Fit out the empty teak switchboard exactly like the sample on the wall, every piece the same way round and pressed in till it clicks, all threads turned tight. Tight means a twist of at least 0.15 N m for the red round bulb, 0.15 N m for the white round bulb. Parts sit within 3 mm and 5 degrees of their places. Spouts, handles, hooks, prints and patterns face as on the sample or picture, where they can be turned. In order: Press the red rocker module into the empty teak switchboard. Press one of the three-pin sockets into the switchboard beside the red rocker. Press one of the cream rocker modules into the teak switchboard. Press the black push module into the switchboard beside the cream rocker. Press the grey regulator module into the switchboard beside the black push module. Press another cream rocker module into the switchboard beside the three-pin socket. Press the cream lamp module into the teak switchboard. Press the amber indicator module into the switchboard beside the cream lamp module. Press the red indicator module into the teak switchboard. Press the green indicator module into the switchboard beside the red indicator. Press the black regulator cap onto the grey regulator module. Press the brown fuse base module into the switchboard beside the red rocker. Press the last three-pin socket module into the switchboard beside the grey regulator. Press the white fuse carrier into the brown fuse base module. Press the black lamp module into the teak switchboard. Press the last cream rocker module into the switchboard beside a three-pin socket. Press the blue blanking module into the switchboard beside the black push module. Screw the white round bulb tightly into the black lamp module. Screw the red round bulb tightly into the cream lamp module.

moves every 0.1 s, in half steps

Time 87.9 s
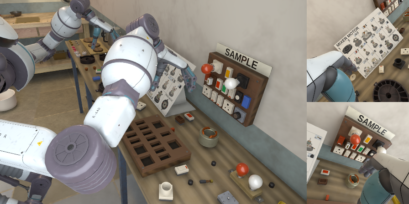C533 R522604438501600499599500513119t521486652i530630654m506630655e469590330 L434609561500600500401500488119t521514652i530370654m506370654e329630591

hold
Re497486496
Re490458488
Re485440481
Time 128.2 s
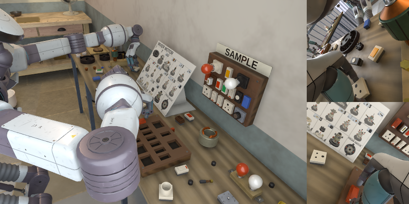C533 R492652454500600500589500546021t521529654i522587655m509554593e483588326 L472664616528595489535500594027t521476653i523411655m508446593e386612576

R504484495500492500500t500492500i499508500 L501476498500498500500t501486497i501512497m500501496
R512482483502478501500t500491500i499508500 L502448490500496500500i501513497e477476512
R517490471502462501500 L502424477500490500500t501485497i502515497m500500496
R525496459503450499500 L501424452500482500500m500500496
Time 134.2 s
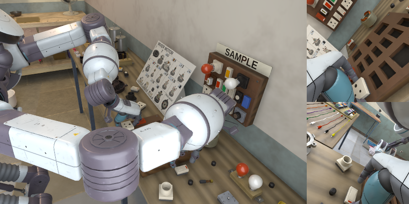C533 R534656391500600500406500466035t521520654i521596655m509554593e484588327 L478657443487596526411500455030t522478653i522410654m509444578e432574524

Lt500502500i499494500
Lt500499500i499495500
L502500501
L502496501
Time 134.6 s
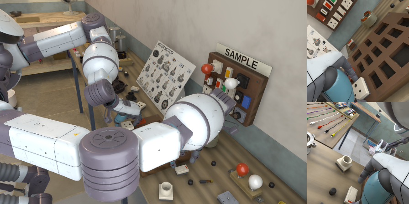C533 R535656392500600500406500466035t521520654i521596655m509554593e484588327 L478657443487596526411500455033t523479653i522407654m509444578e432574524

L502484501
L500474500i500497501
L500474500e494478499
L497484501498500499500t499498500i500501500m500501515e494486504
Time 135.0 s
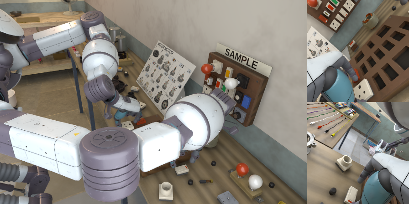C533 R535656392500600500406500466035t521520654i521596655m509554593e484588327 L478652443487596526411500455035t523479653i521404655m509444578e432572524

L498490504485500493500t499495500i501505500e484502532
L496496509472500485500t499491500i501509500
L494498513462500481500t499489500i501511500
L492500512464500482500t500490500i501511500
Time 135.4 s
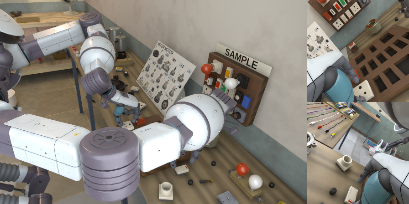C533 R535656392500600500406500466035t521520654i521596655m509554593e484588327 L477652444497600507411500455019t521469653i523413655m509445593e427575535

L495500506476500489500t500491500i501511500
Lt500502500i500501500
L501502498498500499500t500497499i501505499m500500499
L503506499t500501500i500502500m500501500
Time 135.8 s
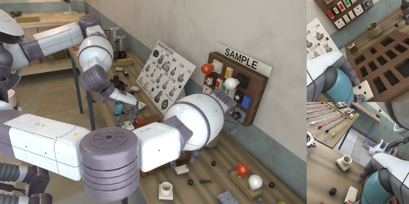C533 R535656391500600500406500466035t521520654i521596655m509554593e483588327 L477652444500600500411500455012t522465653i523420654m509445593e423579541

L502514501t500497500i500504500
L499522502t500497501i500503501
L497528501e504508495
L497536501t499496500m500499500
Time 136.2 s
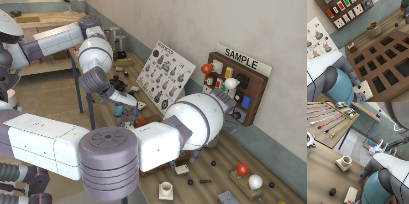C533 R534655391500600500406500466035t521520654i521596655m509554593e484588327 L477654444501600500411501454009t522464654i523422656m509446593e423580541

L499540502t500495499i501507498
L498544499t501490497i502512497m500500497
L500546500t501486496i503514496m500501496
Lt501485496i502515496m500500497
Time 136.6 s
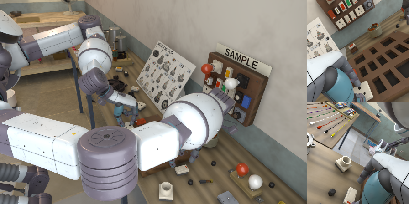C533 R534655392500600500406500466035t521520654i521596655m509554593e484588327 L477654444503600500411503454010t522465654i524424655m509446590e423580541

L498536499t501487497i502510497m500500499
L498524499t500493499i500502499m500500502
L498510499t500501500i499494500m500500503
L498496499t500506500i499489500
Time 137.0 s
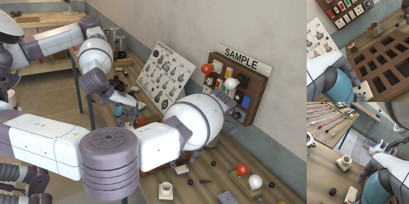C533 R535656391500600500406500466035t521520654i521596655m509554593e484588327 L477654444502600500411502454010t522465654i523422654m509446592e423580541

L498492499t500507499i499488500
Lm500500501
Lt500502500i500498500
Li500501500
R500502500 Li500502500
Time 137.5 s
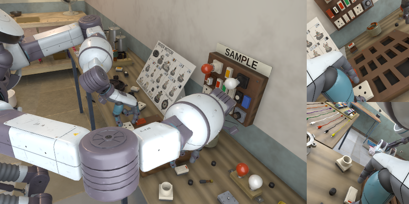C533 R535655392500600500406500466035t521520654i521596655m509554593e483588327 L477653444500600500411500455022t521471653i523412655m509446593e423580541

R500508500 Lt500499500
R500512500
R500520500
R499526502500498500500
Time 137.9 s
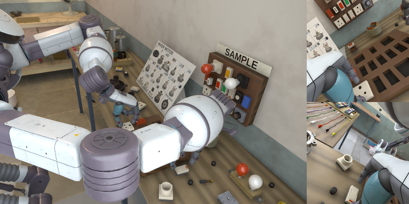C533 R535658392500600500406500466035t521520654i521596655m509554593e484589327 L477653444500600500411500455021t521471653i523413655m509446593e423580541

R500532500e503508503
R500530500t500505500i500497500e501502503
R500524500t500508500i500494500
R500516500
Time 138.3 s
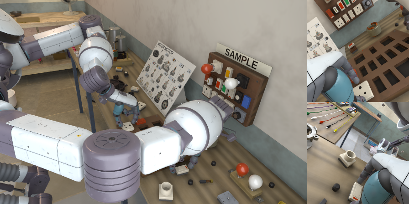C533 R535663392500600500406500465032t521522654i521595655m509554593e484590328 L477653444500600500411500455021t521471653i523413655m509446593e423579541

Rt500506500i501494500
Rt500500499i500498500
Rt501505499i501493499m500500499
Rt501510498i501488498m500499496
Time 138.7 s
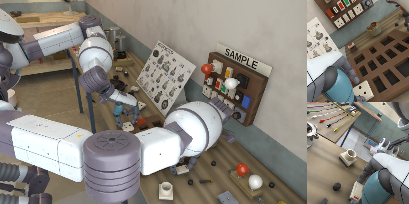C533 R535665392500600500406500465026t521526653i522590655m509554593e484591328 L477653444500600500411500455021t521471653i523413655m509446593e423579541

Rt502515497i502485497 L500498500t500502500i499498500
R499490502m500500496 L499490506500498500500t500506500i499494500
R497476501500504500500t501516497i502486497m500500496 L498480519500494500500t500509500i499491500
R496448505500514500500t501515497m500500496 L494480548500488500500
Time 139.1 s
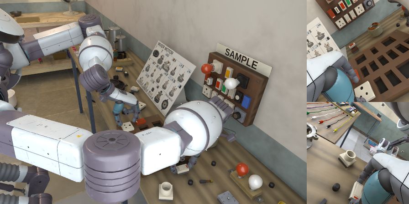C533 R534663392500600500406500466024t521527653i522589655m509554588e484590327 L477651445500600500412500453028t521476653i522408655m509446593e422579542

R491426509500528500500m500500496e490476487 L490488577500480500500e459488548
R486424518500548500500m500500496e488476482 L487496608500472500500t500502500e444488563
R481440522500564500500e484486471 L484498631500466500500e431494572
R479468523499578502500m500500496e478498460 L483500641500462500500e425508576
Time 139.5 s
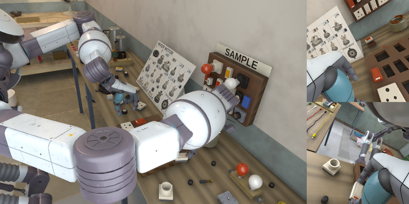C533 R532649395501600500400501495024t521527653i522589655m509554583e481586323 L474649465500600500422500438034t521480653i522404655m509446593e411577554

R477488527501584503500e473502448 L483500641500462500500e420506572
R475498526502586501500e466508439 L483502641502462501500e420504567
R475500526502586501500m500502498e458510431 L483500641502462501500e421508559
R475500526504586502500e453512429 L481500641502462501500e420508556
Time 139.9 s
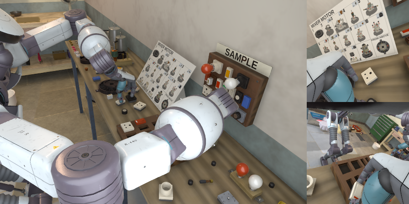C533 R527647400501600498415501552024t521527653i522589655m509554580e475587312 L471649494500600500441500419035t521480653i522404655m509446593e395579569

R475500526504586502500e449514427 L483500641502462501500e421506550
R475500526502586501500e445514427 L483500641502462501500e423508545
R475502526503588499500e444514429 L483500641502462501500e423512540
R475502526503588499500e444516434 L483500641502462501500e425514537
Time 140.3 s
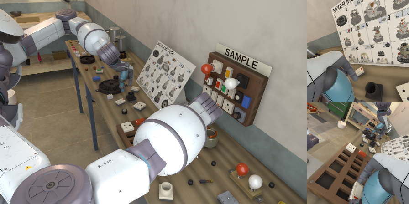C533 R523647405500600498452502588025t521527653i522589655m509556579e465589299 L468649519500600499461500408035t521480653i522404655m509446593e378581579

R475500526504586500500e447514442 L483500641502462501500e430510530
R476500524504580500500e453512453 L485500633502464501500e440510526
R478500525503574499500 L486500625503468499500e445508521
R479502523501570498500 L486500616503470499500e453506516
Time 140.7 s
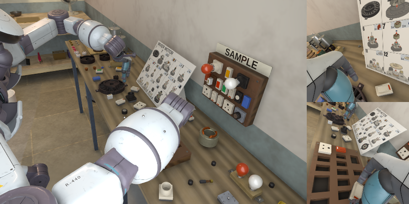C533 R517647411499600499515501599025t521527653i522589655m509556579e456591290 L464649550500600499488499401035t521480653i522404655m509446593e365583585

R479502523501570498500e482516481 L486500614502470501500e461506513
R479502522501568498500e491522490 L487500612502470501500e469506510
R479504522500568500500e503520499 L486502614502470501500e472508509
R481500522501570498500e513508510 L488498615503468499500e474506508
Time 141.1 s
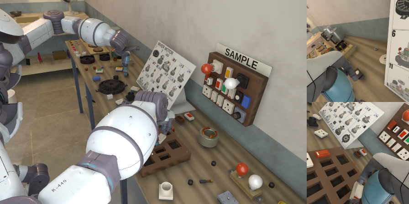C533 R513647415499600500560501580025t521527653i522589655m509556579e455593288 L461649573500600499510499400035t521480653i522404655m509446593e357585587

R479506522501566498500e522504521 L486508610503470499500e482510507
R482514521499558497500 L487520597503474499500e489514506
R487524514498542499500 L491530570502482501500e494514504
R493528510500524500500 L497532540502490501500
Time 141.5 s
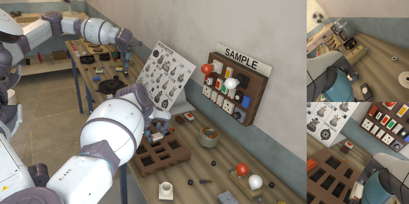C533 R510649419500600500587499550025t521527653i522589655m509556579e460593292 L458653593500600499528499404035t521480653i522404655m509446593e354587588

R497524503500512500500 L500524515
hold
R498502499498500499500 L498500499501500498500
L498500499
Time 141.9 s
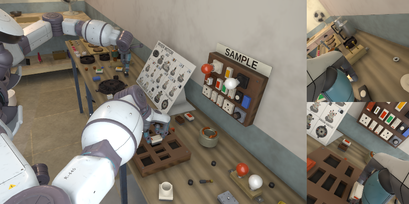C533 R509652419501600500589499545025t521527653i522589655m509556579e461594293 L458655595500600500529500404035t521480653i522404655m509446593e354588588

hold
R503502499
R503504499
R501508498
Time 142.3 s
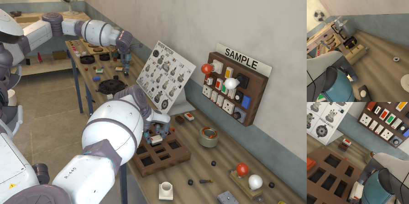C533 R510653419501600500589500546025t521527653i522589655m509556579e461594293 L458656595500600500529500404035t521480653i522404655m509446593e354588588

R498510499500498500500
R500512500
R500512500
R500512500
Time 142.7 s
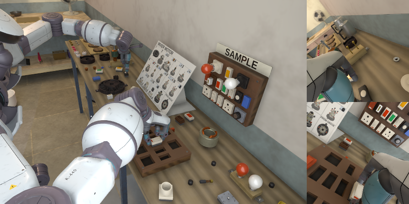C533 R510655419500600500589500546025t521527653i522589655m509556579e461594293 L458656595500600500529500404035t521480653i522404655m509446593e354588588

R500512500t501513498i502487498
R501508498t501506499i501494499
Rt500499500i500501500
hold
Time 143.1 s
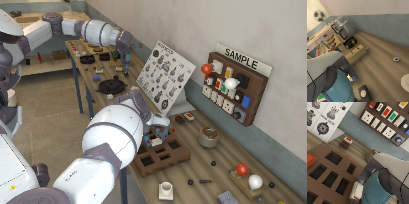C533 R510656419501600500589499546026t521526653i522589655m509556579e461595293 L458656595500600500529500404035t521480653i522404655m509446593e354588588

hold
Rt500499500i500501500
Rt500498500i499502500
Rt500496500i499505500
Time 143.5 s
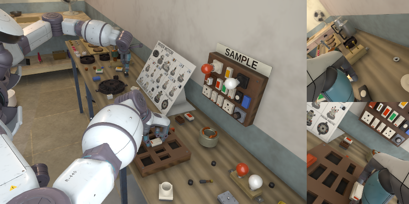C533 R510656419501600500589499546028t521524653i522590655m509556579e461595293 L458656595500600500529500404035t521480653i522404655m509446593e354588588

Ri499506500
Rt500498500
Ri499504500
hold
R500500500
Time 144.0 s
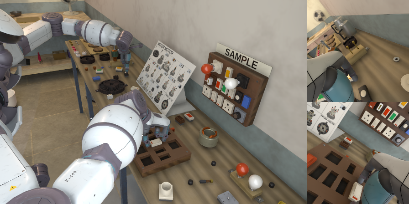C533 R509656419501600500589499546034t521522653i521595655m509556579e461595293 L458656595500600500529500404035t521480653i522404655m509446593e354588588

R500490500
R502478501i500501500
R502474501i500499500m500499505
R499478502t500501500m500498514
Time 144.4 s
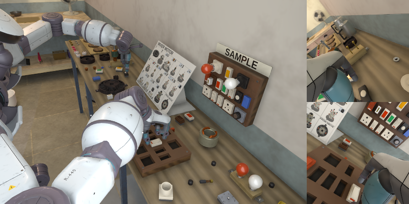C533 R510653419501600500589500546034t521521653i521597655m509556579e460594293 L458656595500600500529500404035t521480653i522404655m509446593e354588588

R499488502t500505500i500496500
Rt500508500i501493500
R503500499t500510500i501490500
R503500499t500510500i501489500
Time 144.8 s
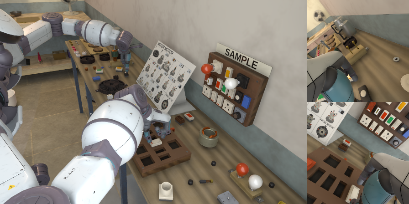C533 R510652419501600500589500546021t521530653i522588655m509554592e461594293 L458656595500600500529500404035t521480653i522404655m509446593e354588588

Rt500510500i501488500
Rt500502500i501495500
Rt501503499i501495499
R500504500t500499500i500498500
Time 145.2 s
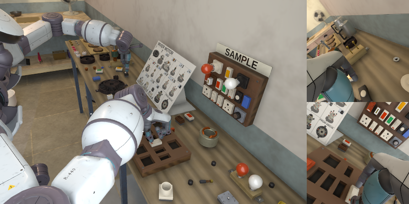C533 R510652419501600500589500546010t522536653i523579654m509554592e461594293 L458656595500600500529500404035t521480653i522404655m509446593e354588588

R500510500t500503500i500496500
R500516500
R500520500t500504500
R498526499t500503499i500496499
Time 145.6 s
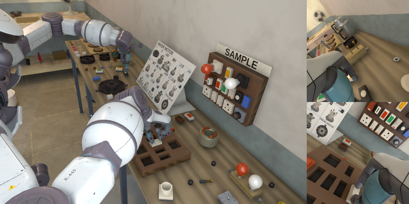C533 R510653419501600500589499546007t521538653i524577655m509554592e461595293 L458655595500600500529500404035t521480653i522404655m509446593e354588588

R498534499t501504499i501496499m500500497
R499540497t500504499i501494499
R499542497498500504500m500500496
R499544497m500500497
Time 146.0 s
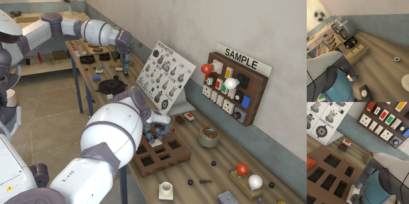C533 R510654419502600502589498546005t521539652i524576655m509554589e460595293 L458655595500600500529500404035t521480653i522404655m509446593e354588588

R499536497t500503500i500496499m500500499e505500504
R498526499t500501500i500499499m500500502e505498504
R498510499t500495501i499505500e500494504 L506502501
R498496499t500491500i499510500m500500503
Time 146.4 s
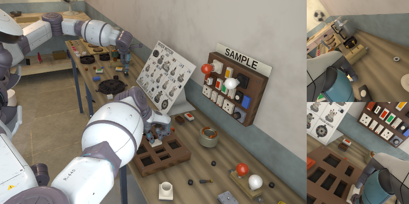C533 R510653419501600501589499546007t521539653i523578654m509554590e460594293 L458656595500600500529500404035t521480653i522404655m509446593e354588588

R498490499t500488501i499511501m500500503
Ri499509500
Rt500497500i499503500
Ri500499500
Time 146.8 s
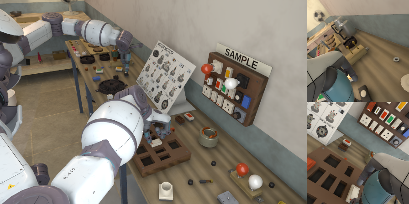C533 R510652419500600500589500546022t521529653i522588655m509554593e460594293 L458655595500600500529500404035t521480653i522404655m509446593e354588588

R502500501t500501500
L500506500
L501510498500498500500
L501518498
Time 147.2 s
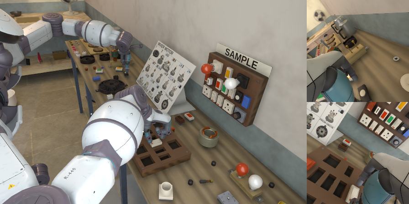C533 R510652419500600500589500546020t521529653i523586655m509554593e461594293 L458657595500600500530500405035t521480653i522404655m509446593e354589588

L501524498
L500530500
L500530500t500499500
L500526500t500495500i500504500
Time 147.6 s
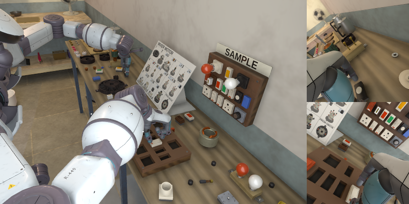C533 R510652419500600500589500546020t521529653i523586655m509554593e461594293 L458662594500600500530500405034t521480653i522404655m509446593e355591588

L500520500t500494500i500505500
L500512500
Lt500496500i500505500
Lt500496500i501505500
Lt500501500i500501500
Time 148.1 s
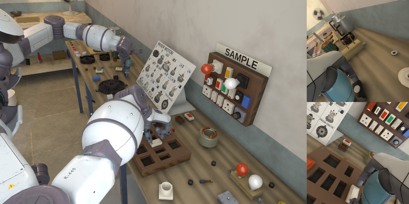C533 R510652419500600500589500546020t521529653i523586655m509554593e461594293 L458664594500600500530500405026t521474654i522410655m509446593e355592588

Ri500501500 Lt500495499i500505499m500500499
R503494499t500496500i499504500 L500492500t501489498i501510498m500501496
R505484494t500493500i499507500 L501482498t501485497i502513497e498486499
R520482480t500491500i499509500 L503454493m500500496e503474497
